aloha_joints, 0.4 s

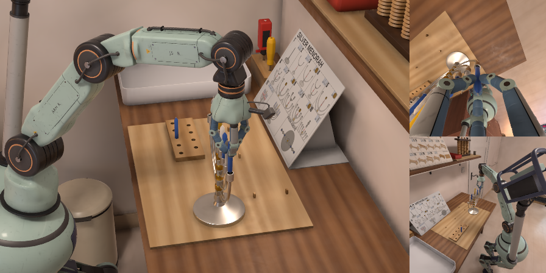R joints 42 21 52 7 98 116, 416 -327 306, 0 -1 -100, -91 -41 1, 6, tips 0 -12 146, 10 6 146, -9 5 147. Torso joints 143. Base. Camera 27 -1601 1201, 21 81 -54, 97 -25 0
[0.725, 0.367, 0.913, 0.127, 1.707, 2.017, 0.04, 0.000, -0.012, 0.146, 0.010, 0.006, 0.146, -0.009, 0.005, 0.147, 0.143, 0.000, 0.000, 0.000]

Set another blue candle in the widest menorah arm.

[0.722, 0.358, 0.958, 0.127, 1.670, 2.015, 0.00, 0.000, -0.001, 0.140, -0.003, -0.003, 0.138, 0.005, -0.003, 0.138, 0.143, 0.000, 0.000, 0.000]
